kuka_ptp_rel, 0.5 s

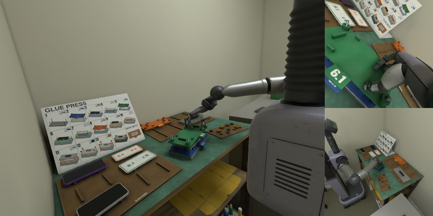R joints 147 77 34 119 -79 -44 15, 462 -199 80, -5 20 -98, 92 39 4, 56, tips 13 4 104, 17 53 104, 3 93 104, -11 72 102. Torso joints 627. Base. Camera 11 347 366, 77 -59 -24, -63 -77 -10

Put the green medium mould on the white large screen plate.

PTP_REL {A1 -1.40, A2 -0.10, A3 -1.03, A4 0.02, A5 -1.20, A6 2.07, A7 -0.04}
GRIP(41.1)
